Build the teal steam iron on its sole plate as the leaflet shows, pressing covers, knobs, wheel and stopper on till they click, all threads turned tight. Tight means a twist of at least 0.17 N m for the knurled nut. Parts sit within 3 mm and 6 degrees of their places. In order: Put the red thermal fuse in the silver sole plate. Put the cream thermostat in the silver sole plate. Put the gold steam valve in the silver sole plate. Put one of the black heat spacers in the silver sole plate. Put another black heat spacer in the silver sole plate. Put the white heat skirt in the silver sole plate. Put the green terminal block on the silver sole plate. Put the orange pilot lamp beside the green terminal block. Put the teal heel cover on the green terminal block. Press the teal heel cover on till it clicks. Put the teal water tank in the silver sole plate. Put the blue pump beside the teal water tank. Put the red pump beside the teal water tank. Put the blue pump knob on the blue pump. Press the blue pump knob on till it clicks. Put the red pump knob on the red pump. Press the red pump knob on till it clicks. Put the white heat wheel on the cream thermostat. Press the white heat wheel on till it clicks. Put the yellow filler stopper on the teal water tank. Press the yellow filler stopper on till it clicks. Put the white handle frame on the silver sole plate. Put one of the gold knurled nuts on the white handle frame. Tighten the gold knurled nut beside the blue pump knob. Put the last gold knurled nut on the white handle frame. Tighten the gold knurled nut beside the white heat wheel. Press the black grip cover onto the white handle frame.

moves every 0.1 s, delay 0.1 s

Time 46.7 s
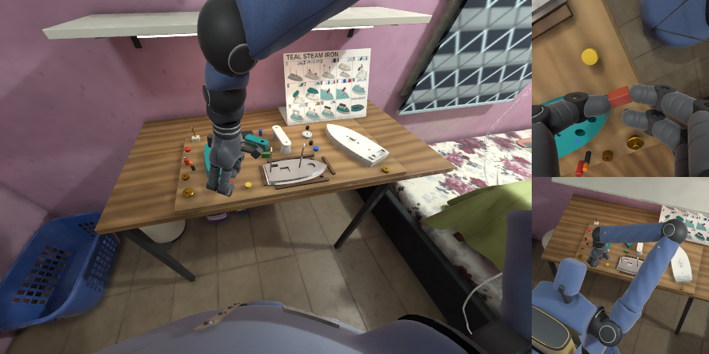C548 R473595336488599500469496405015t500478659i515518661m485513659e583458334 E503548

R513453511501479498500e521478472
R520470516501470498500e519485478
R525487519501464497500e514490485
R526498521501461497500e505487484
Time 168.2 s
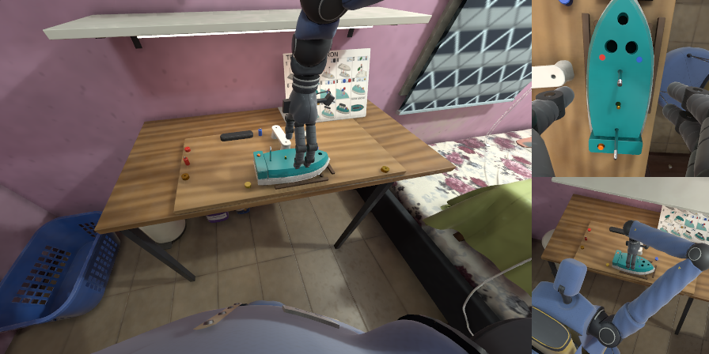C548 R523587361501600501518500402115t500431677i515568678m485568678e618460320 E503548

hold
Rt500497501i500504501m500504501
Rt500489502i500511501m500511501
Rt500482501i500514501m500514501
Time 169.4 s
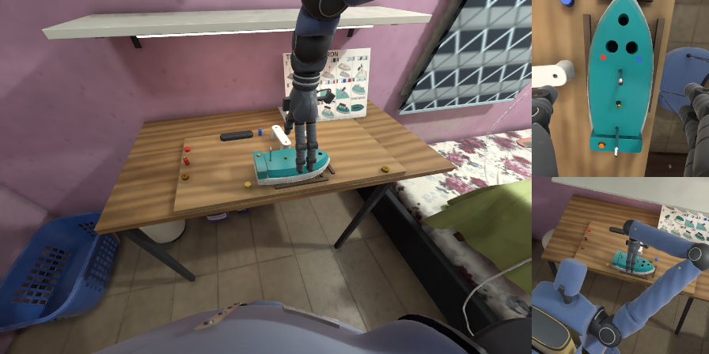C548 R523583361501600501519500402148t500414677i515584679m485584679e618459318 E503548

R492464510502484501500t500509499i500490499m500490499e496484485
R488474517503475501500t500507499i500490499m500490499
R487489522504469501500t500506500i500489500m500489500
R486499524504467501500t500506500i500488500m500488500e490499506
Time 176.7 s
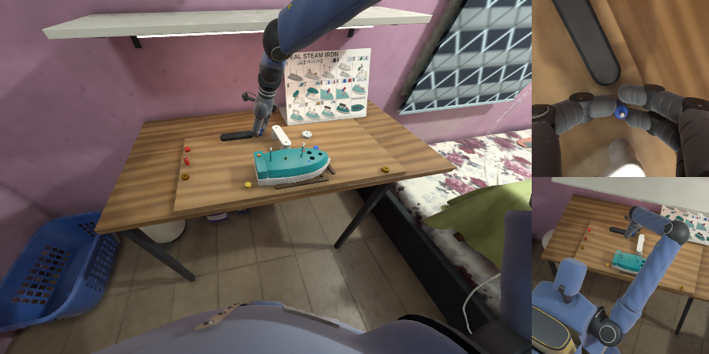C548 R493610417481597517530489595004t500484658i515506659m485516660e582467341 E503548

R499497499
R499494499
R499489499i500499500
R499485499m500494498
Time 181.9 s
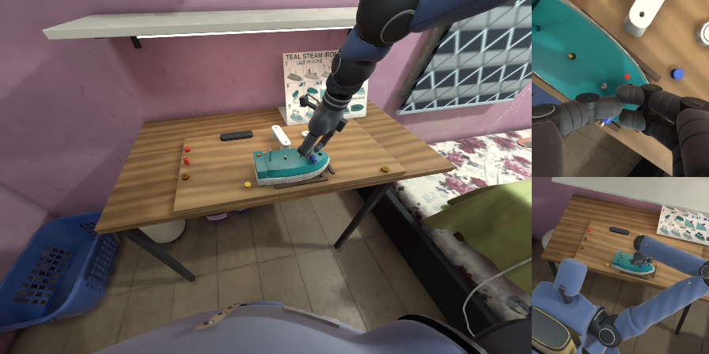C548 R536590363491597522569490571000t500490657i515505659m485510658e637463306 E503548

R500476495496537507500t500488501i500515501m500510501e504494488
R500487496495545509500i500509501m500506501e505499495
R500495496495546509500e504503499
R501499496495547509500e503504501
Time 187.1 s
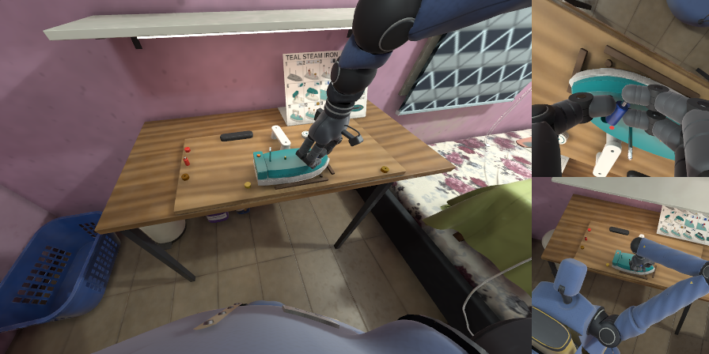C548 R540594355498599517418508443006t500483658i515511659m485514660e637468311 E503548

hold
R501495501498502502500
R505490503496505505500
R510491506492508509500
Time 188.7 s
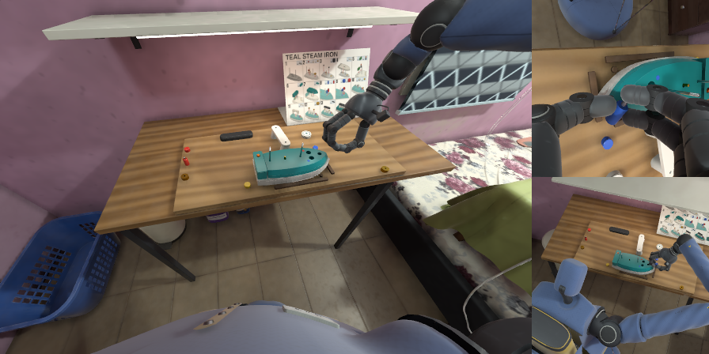C548 R557593366450581470414450506005t500484659i515510659m485513660e668501301 E503548

R514501508482509507500
R513501509482508506500
R514502509481508506500
R513502508480507506500
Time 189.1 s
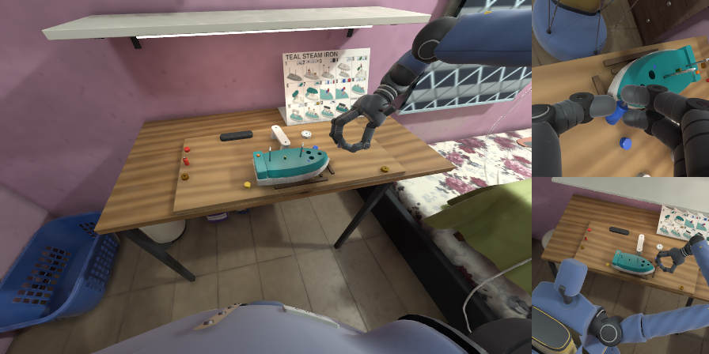C548 R563593369439568459421446528005t500484659i515510659m485513660e669507303 E503548

R514502508480506506500
R513502508480505505500
R513502508480505504500
R512502508480505504500
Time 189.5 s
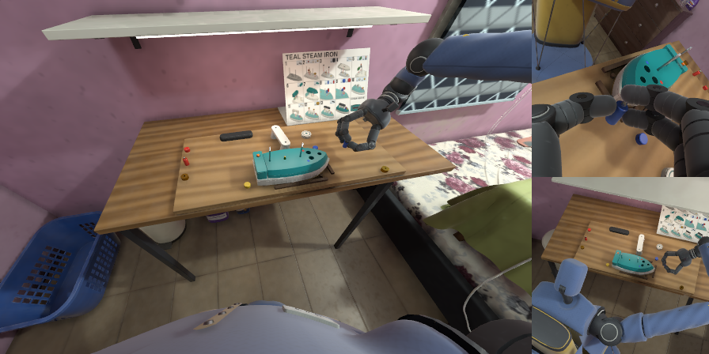C548 R569594373429546447430453553005t500484659i515510659m485513660e666514311 E503548

R512502507479504504500
R511510507480503504500
R509520507483502504500e469495533
R506525503489500502500e477500527
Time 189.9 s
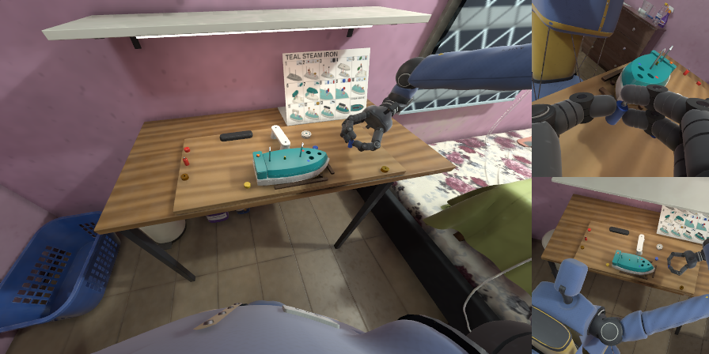C548 R575597377423526441436467569005t500484659i515510659m485513660e658515322 E503548

R502522500495500501500e485505517
R499515498e492508511
R499510498e495506507
R499507499e496503504
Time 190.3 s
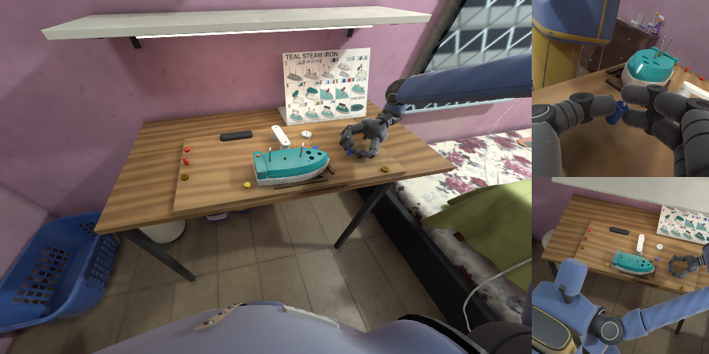C548 R576605377422520440437471572005t500484659i515510659m485513660e655517326 E503548

R498505499e496503505
R498503499e495501504
Ri500499500m500494496e496500503
hold
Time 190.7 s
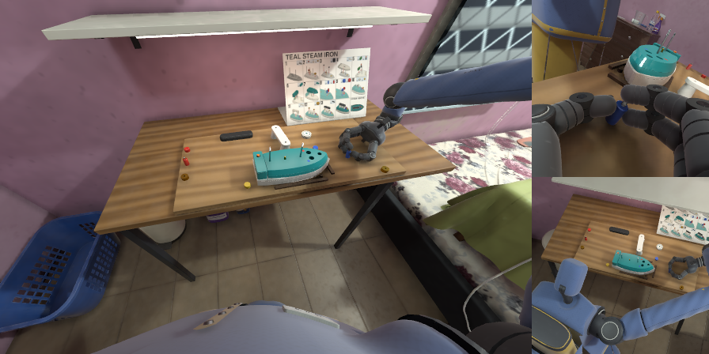C548 R576608377423520440437470572005t500484659i515510659m485513660e655519327 E503548

hold
hold
Rt500504498m500495498
Rt500502499m500498499
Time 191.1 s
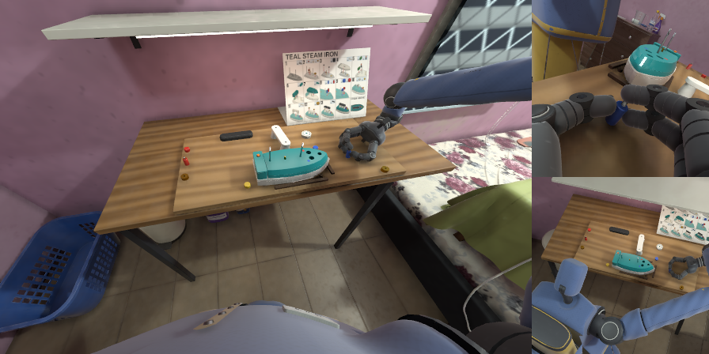C548 R576608377423520440437470572005t500484659i515510659m485513660e655519327 E503548

Rt500499500i500501500m500501500
Rt500498500i500502500m500502500
Rt500497500i500504500m500503500
Rt500496500i500505500m500504500
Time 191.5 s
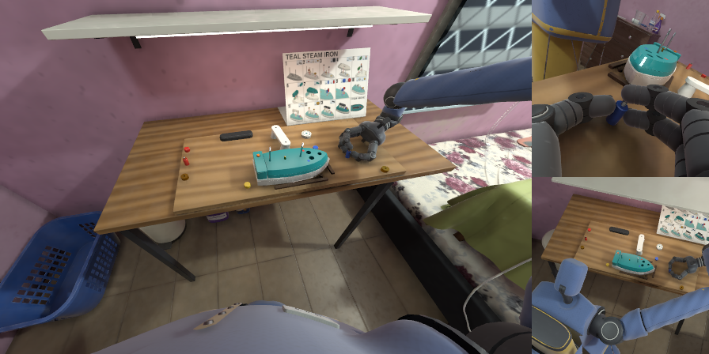C548 R576608377423520440437471572008t500482659i515511659m485515660e655519327 E503548

Rt500494500i500509501m500506500
Rt500496500i500508501
hold
hold
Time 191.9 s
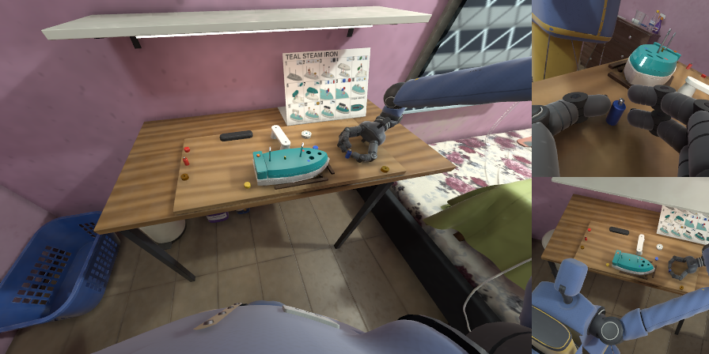C548 R576608377423520440437471572021t500477659i515520660m485521660e655519326 E503548

hold
hold
R500497498
R500494497
R500488497
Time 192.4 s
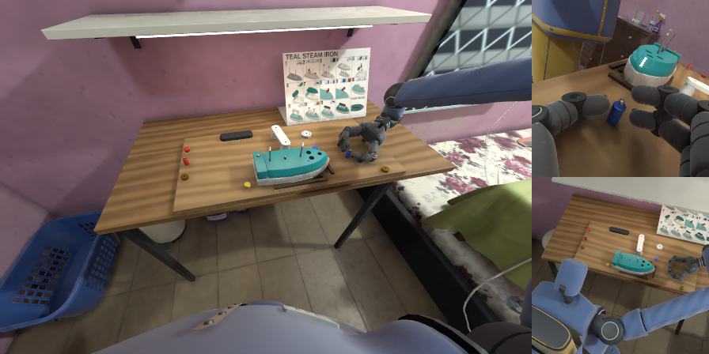C548 R577607377422520440437471572022t500477659i515521660m485521660e656518326 E503548

R499481498
R498474499t500501500
R498472499500499499500
R498480499501500496500
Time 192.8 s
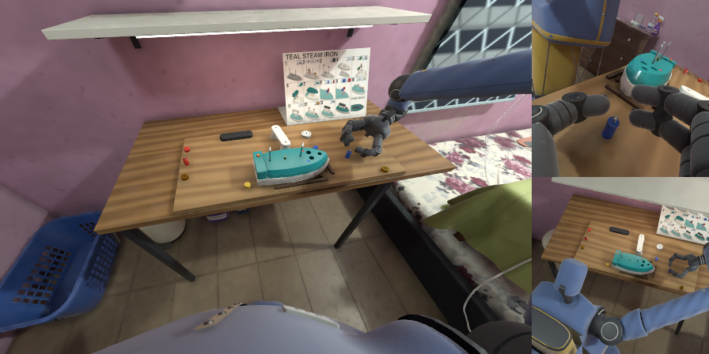C548 R577599377422520440437471572022t500477659i515521660m485521660e656514324 E503548

R498490499502501493500
R500497499503501489500
R500497500504501485500
R498496500505502483500
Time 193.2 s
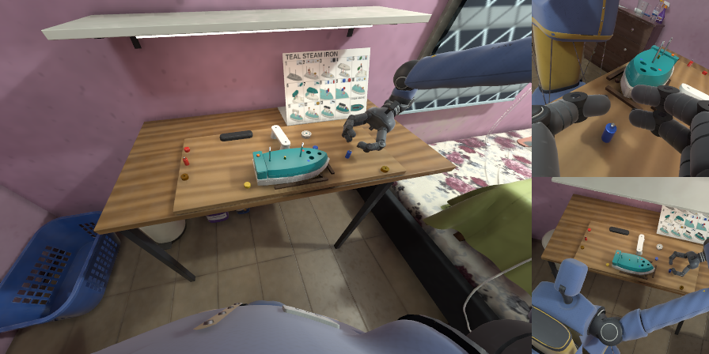C548 R577596377426535442434478572021t500477659i515521660m485521660e657508320 E503548

R499496499505503483500
R500496499506503484500
R500496500506503484500
R499495500506504483500
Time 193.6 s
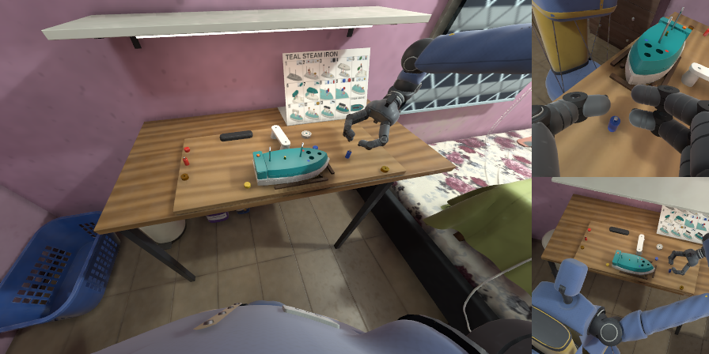C548 R578595378433553448433487573021t500477659i515521660m485521660e661508315 E503548

R499495499506504483500e504489489
R499496499507505484500e503488489
R499496500507505484500
R499496499507505484500
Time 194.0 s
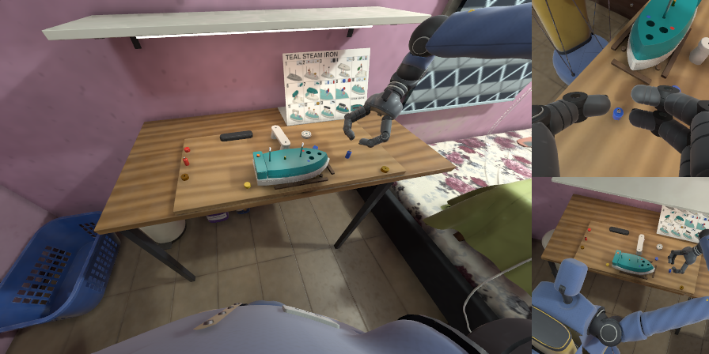C548 R578595378447574458436498577021t500477659i515521660m485521660e663502309 E503548

R499496499507505485500
R499497499507505485500
R499497499507506485500
R499496499508506485500
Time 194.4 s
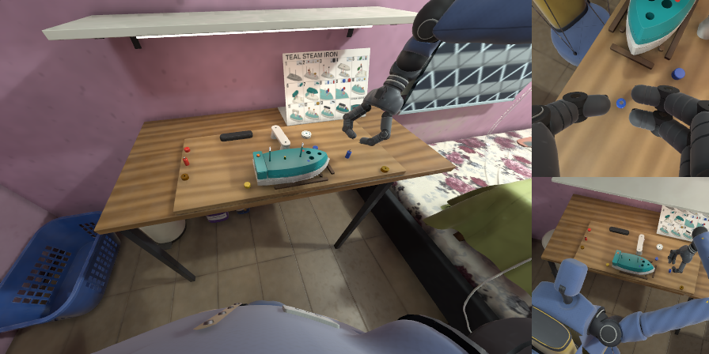C548 R579594378462587470443503582021t500477659i515521660m485521660e663498306 E503548

R499496499508506485500
R499497499508506486500e494486497
R499497499509506486500
R499497499509506486500
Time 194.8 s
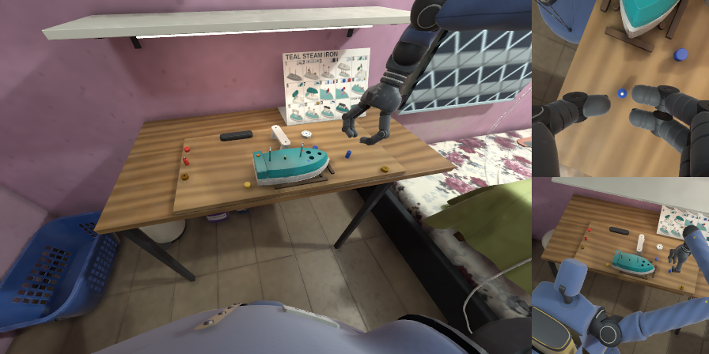C548 R580594379480596483451505587021t500477659i515521660m485521660e661492304 E503548

R498498499509507486500
R498501499509506487500
R499504499508506489500
R500510499506504492500
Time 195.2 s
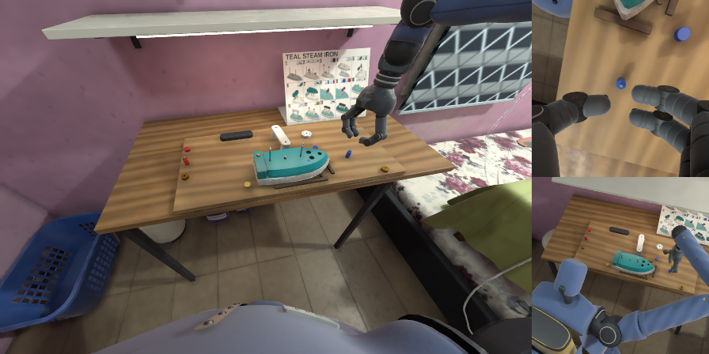C548 R580595379497600497460502592021t500477659i515521660m485521660e658487305 E503548

R499514499503502496500e497501506
R499510499
hold
hold
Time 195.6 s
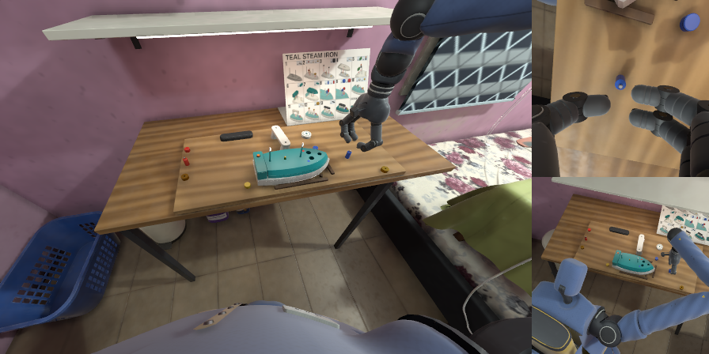C548 R580599379500600499462501592021t500477659i515521660m485521660e657487307 E503548

hold
hold
R498507499500500499500
R498515498
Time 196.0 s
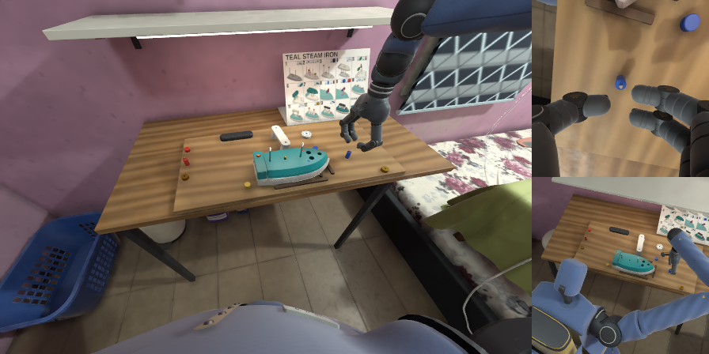C548 R580600379501600499462501592021t500477659i515521660m485521660e657488307 E503548

R498519498
R499519498
R499516499
R499513499
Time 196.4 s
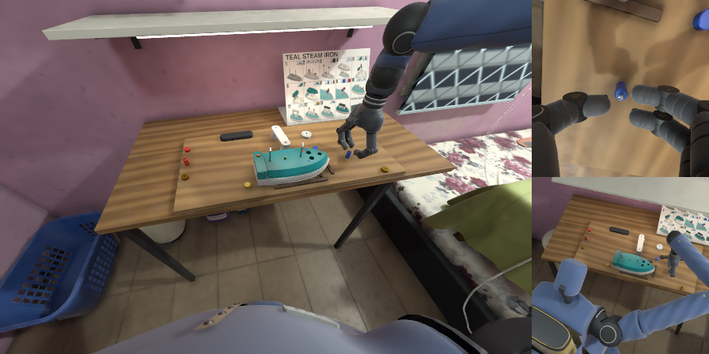C548 R580608379501600499462501592021t500477659i515521660m485521660e657491309 E503548

R499506499
hold
hold
Rt500504500i500496500m500496500
Rt500505500i500495500m500495500
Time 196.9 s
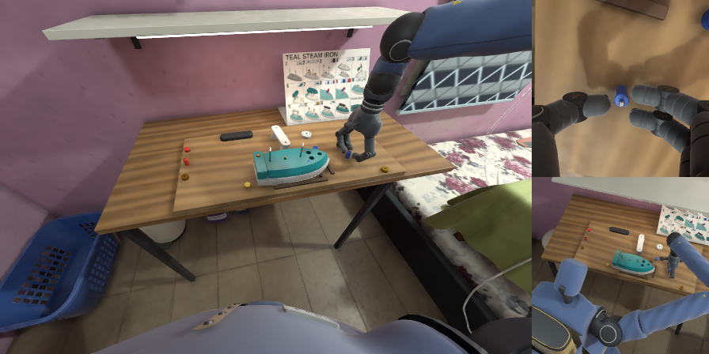C548 R580611379501600499462501592021t500477659i515521660m485521660e658493311 E503548

Ri500495500m500495500
R499499499t500504500i500495500m500495500
Rt500503500i500495500m500495500
Rt500499500i500499500m500495500
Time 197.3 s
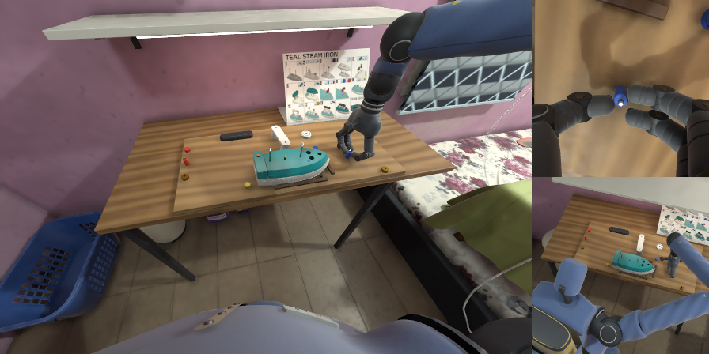C548 R580611379501600499462501592011t500482659i515516660m485516660e658493311 E503548

Rm500495500
Ri500501499m500495500
Rt500501499i500498499m500500499
Rt500504498i500497499m500500499
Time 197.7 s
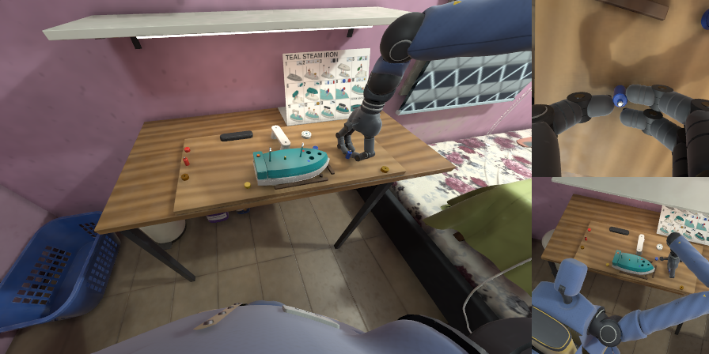C548 R580611379501600499462501592009t500481659i515515660m485510660e658493311 E503548

Rt500505497i500495498m500499498
Rt500505498
Ri500495498m500497499
R499496499e500498498
